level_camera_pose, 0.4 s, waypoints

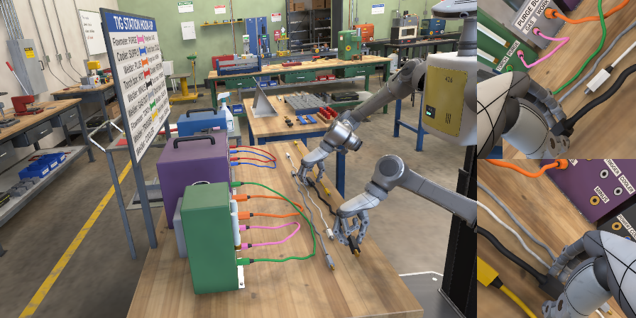R 255 628 1304, -1 99 14, -99 0 -13, 36, tips 14 24 134, 26 76 136, 6 77 136, -11 43 71. L 277 602 835, -2 98 -21, 100 0 -8, 20, tips 16 -32 134, 26 -68 135, 7 -68 135, -12 -47 60. Base. Camera 650, -3 36 93, 100 9 0
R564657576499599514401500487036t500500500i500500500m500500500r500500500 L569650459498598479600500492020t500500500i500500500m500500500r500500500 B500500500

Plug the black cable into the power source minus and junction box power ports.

R564658575497598521401500486010t502508500i500490500m500492500 L569650459498598479600500492005t495474490i498512496m499512495r500501500
